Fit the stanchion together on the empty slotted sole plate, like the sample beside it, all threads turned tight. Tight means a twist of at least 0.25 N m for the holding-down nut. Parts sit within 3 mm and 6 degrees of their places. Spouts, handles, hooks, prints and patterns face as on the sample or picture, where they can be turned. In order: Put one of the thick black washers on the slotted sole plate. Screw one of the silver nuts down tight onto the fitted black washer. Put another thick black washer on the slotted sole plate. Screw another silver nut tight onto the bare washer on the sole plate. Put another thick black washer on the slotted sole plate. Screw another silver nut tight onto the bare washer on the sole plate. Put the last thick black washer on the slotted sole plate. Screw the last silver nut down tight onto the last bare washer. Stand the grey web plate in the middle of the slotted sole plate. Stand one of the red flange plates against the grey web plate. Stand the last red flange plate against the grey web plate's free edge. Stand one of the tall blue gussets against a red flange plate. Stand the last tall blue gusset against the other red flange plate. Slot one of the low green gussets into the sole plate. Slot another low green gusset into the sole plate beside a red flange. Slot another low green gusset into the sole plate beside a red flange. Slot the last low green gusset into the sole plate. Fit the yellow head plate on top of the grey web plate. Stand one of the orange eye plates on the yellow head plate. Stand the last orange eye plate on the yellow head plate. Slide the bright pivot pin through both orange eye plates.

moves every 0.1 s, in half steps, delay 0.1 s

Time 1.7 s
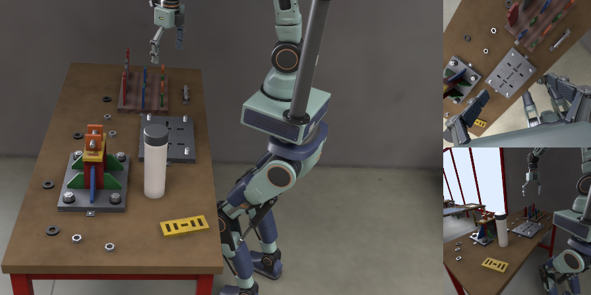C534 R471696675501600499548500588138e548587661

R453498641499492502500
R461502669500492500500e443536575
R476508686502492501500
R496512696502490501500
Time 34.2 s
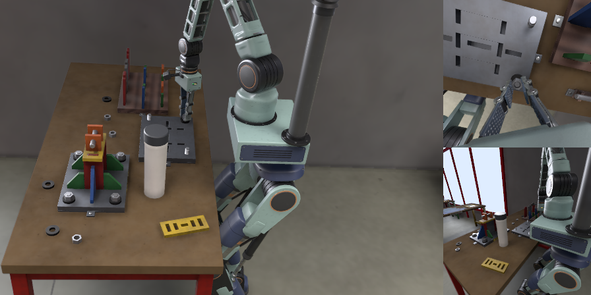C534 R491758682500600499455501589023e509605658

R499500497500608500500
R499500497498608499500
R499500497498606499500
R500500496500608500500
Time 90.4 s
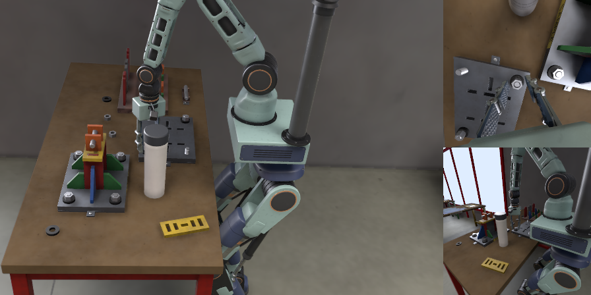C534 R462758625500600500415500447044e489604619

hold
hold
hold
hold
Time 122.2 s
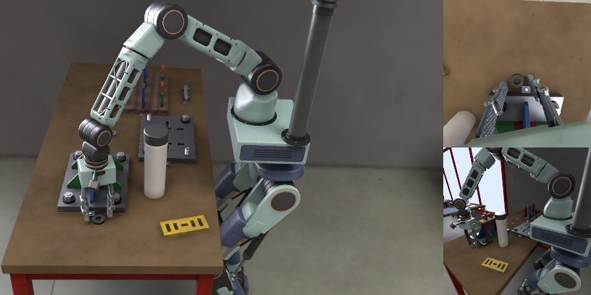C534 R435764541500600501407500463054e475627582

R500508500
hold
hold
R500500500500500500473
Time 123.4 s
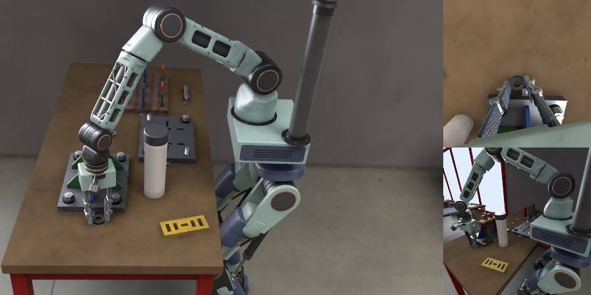C534 R435766541500600500407500463036e474629582

R500488500
R500478500
R500470500
R500466500
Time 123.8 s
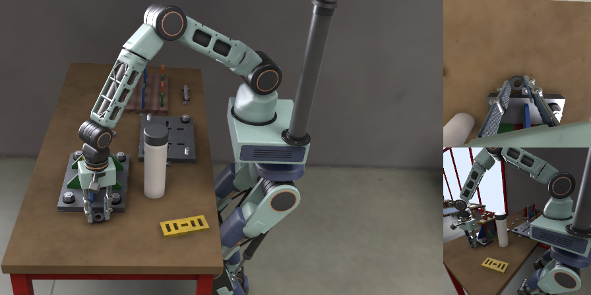C534 R435764541500600500407500463036e475627583

R500468500
R500482500
R502494501
hold
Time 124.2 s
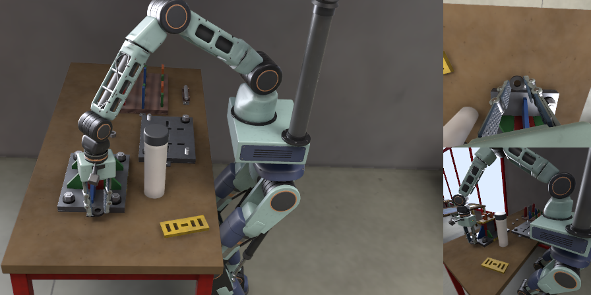C534 R435758541500600500407500463036e477624584

R500500500
R500496500
R510484504
R522466507
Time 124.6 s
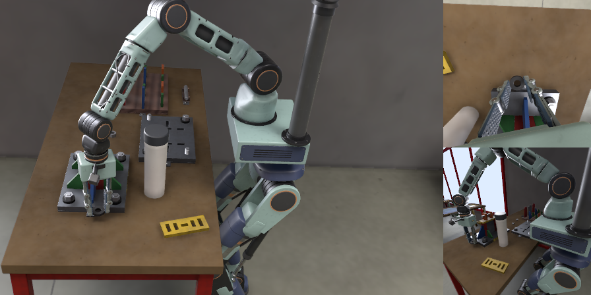C534 R435758541500600500407500463036e477623584

R536442511
R547426516
R553420517498502499500
R554418516499504497500
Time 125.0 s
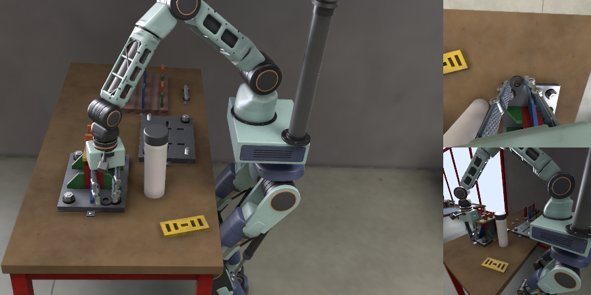C534 R442747544499600500407499463036e484613588

R553418517
R553418517501502498500
R553418517501502498500
R553418517501502498500
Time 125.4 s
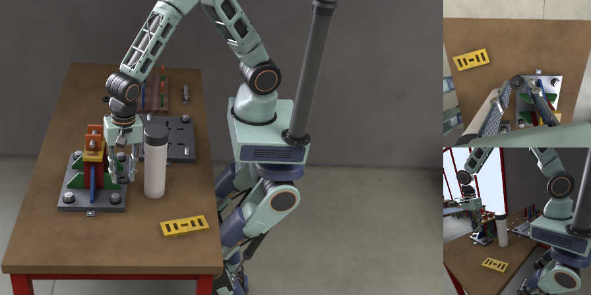C534 R454729547499600499406499465036e498599595

R554418516
R552420515
R544430514
R536444511
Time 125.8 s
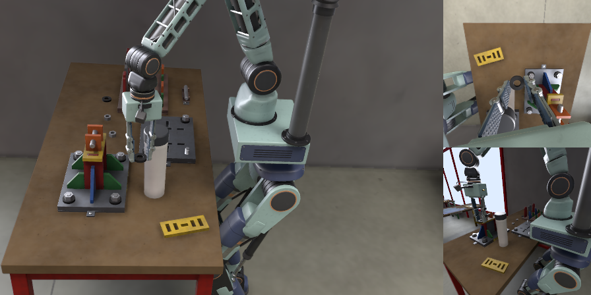C534 R465711551499600500406499466036e516589602

R525464506
R514478504501498498500
R506490502
hold
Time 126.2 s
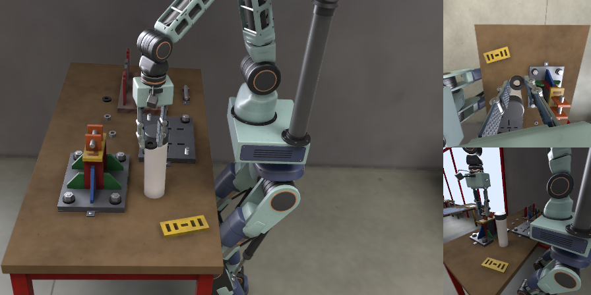C534 R471703553500600500406500466036e526586604

hold
hold
B499498500
B497494500
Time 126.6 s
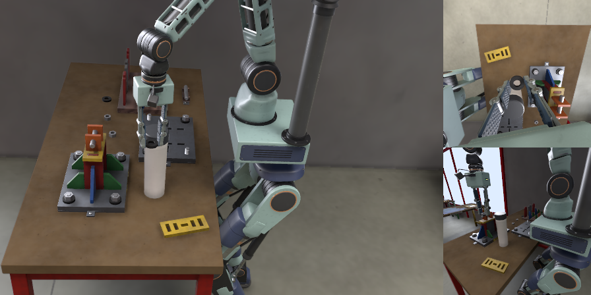C534 R471702553500600500406500465036e526586604

B495489500
B494485499
B492481499
B490478499
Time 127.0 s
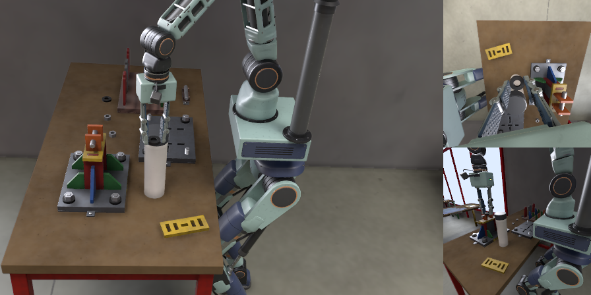C534 R473702558500600500406500466036e527586609

B488475500
B487471500
B486468499
B485466499
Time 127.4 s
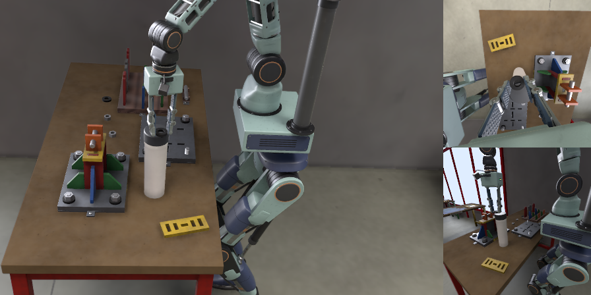C534 R477702570500600500406500466036e531586620

B484465499
B483463499
B482462499
B482462499
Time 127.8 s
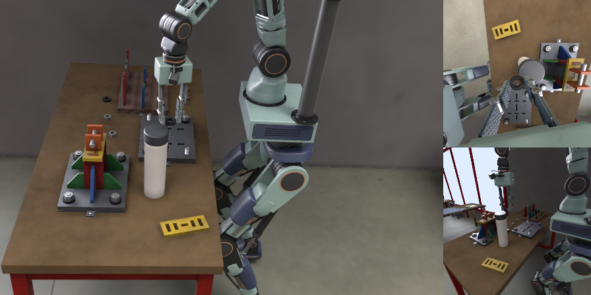C534 R483702587500600500406500466036e536586636

B483462499
B484463499
B484464499
B484465499
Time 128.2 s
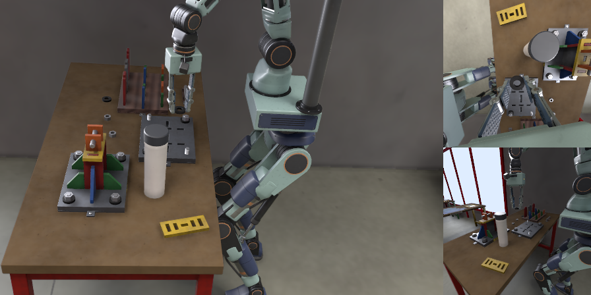C534 R489702604500600500406500466036e543586653

B485468499
B486470499
B488473499
B490477500
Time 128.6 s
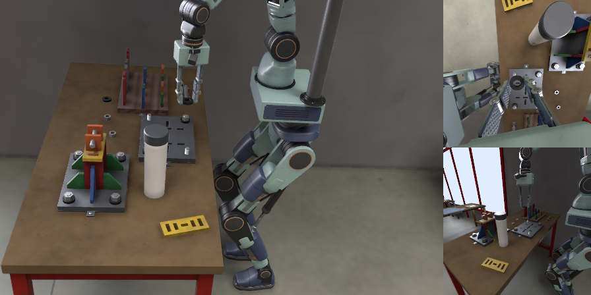C534 R494702619500600500406500467036e548586668

B491480500
B492483499
B494488499
B497492500
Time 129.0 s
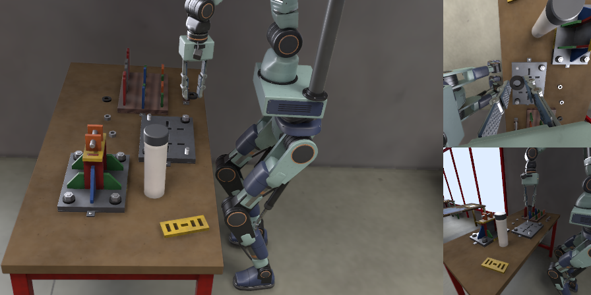C534 R497702627500600500406500467036e551586677

hold
hold
hold
hold
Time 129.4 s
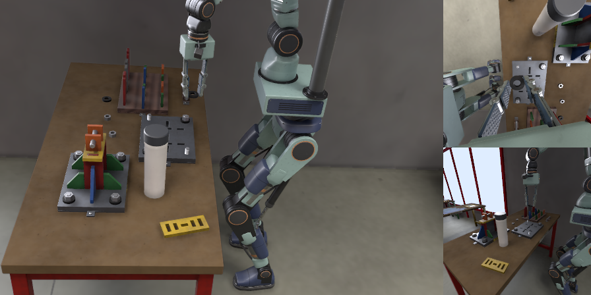C534 R497702628500600500406500467036e552586679

hold
R500522500
R500546500500498500500
R497576501500496500500
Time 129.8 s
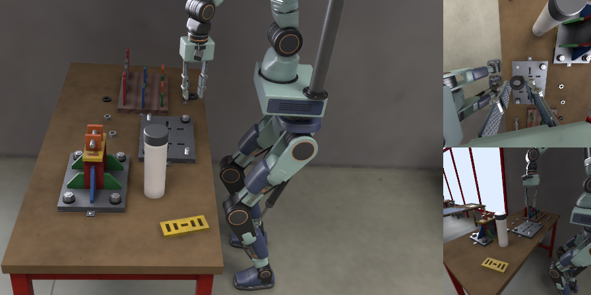C534 R497706628500600500406500466036e551586679

R497592501500494500500
R497604501500494500500
R497604501499494502500
R499606502499492502500
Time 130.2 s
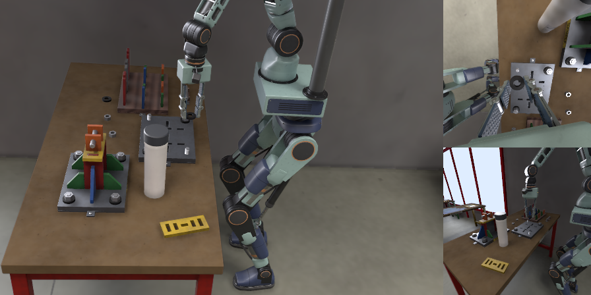C534 R496726629501600501407501463036e538591675

R498602499499492502500
R499590502
R499572502
R499550502
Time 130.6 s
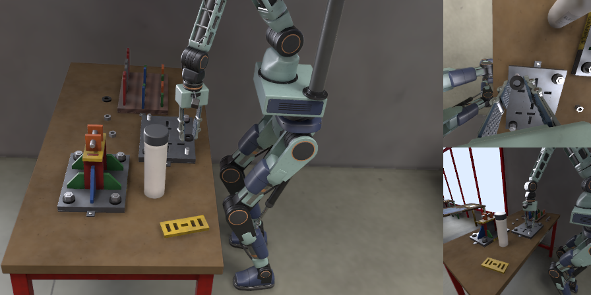C534 R496747629500600500409500459036e524601667

R498530499
R500512500
hold
hold
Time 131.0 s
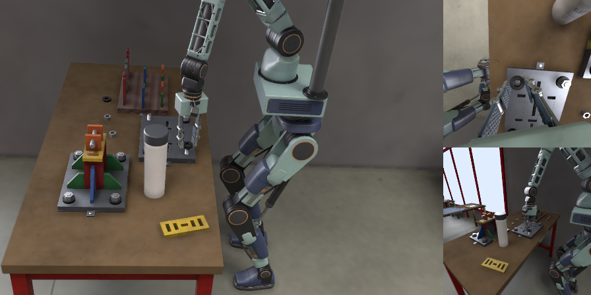C534 R496753629500600500409500459036e520605663

R500500500
hold
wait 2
R500506500501500498500
R502512501
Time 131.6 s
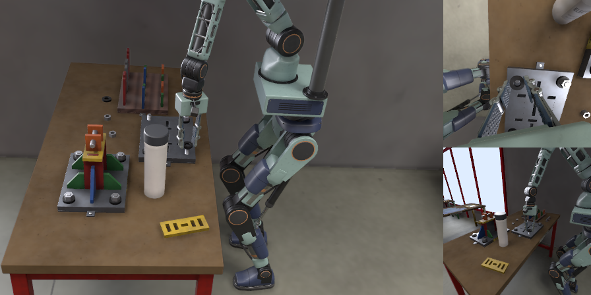C534 R496753629500600500409500459036e520605663

R502512501
R500512500
R500518500
R500524500
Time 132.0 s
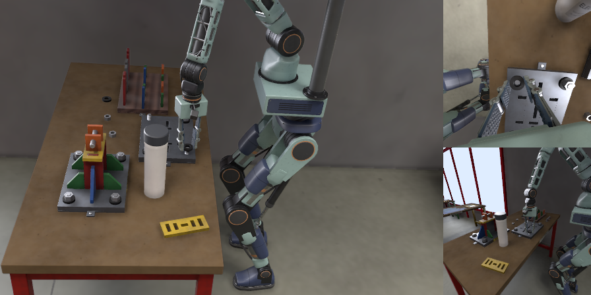C534 R496756629501600501409501459036e518607661

R500526500
R500524500
R500516500
hold
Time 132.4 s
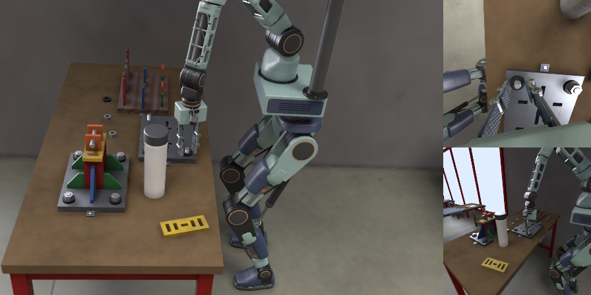C534 R496761629501600501409501459036e515610658

hold
R500504500502500501515
hold
hold
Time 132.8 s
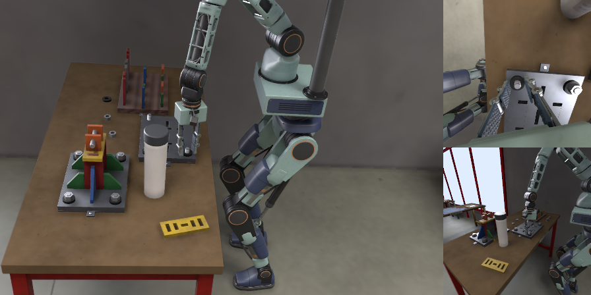C534 R496761629500600501409501459039e515610658

hold
hold
hold
R499492502
R499470502
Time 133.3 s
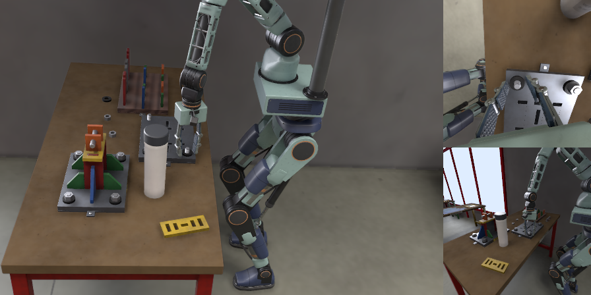C534 R496761629500600501409501459050e516610657

R491456504500502500491
R475458510500506500500
R447470520
R418484531
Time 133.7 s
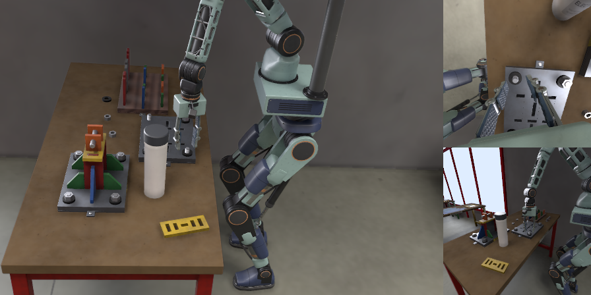C534 R494754630500600501408500460045e518606663

R403496537498494499500
R394502539500486500500
R393504541500480500500
R393508541499478502500
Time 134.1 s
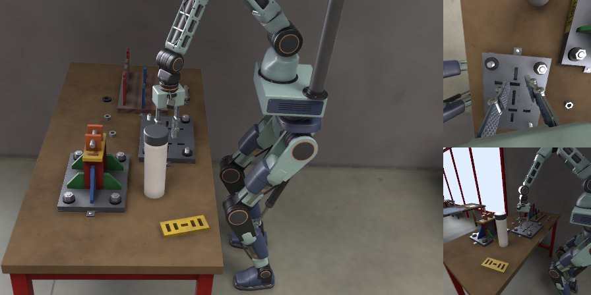C534 R474752637501600501410501457042e510610673

R396510540499478502500
R395510538501476503500
R395512538501476503500
R394512539499480502500
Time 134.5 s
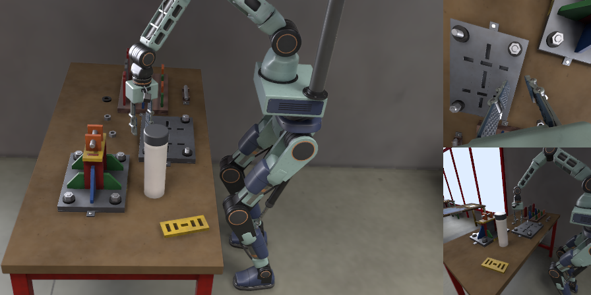C534 R451754646501600500419501442042e500621682

R400512538499486502500
R415514533
R438516522
R464516512
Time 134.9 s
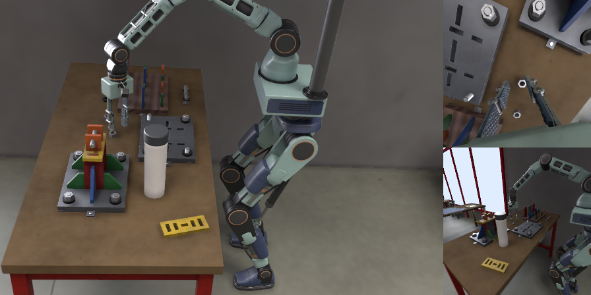C534 R430756653501600500426500433042e491634687

R485512505
R496506500
hold
hold
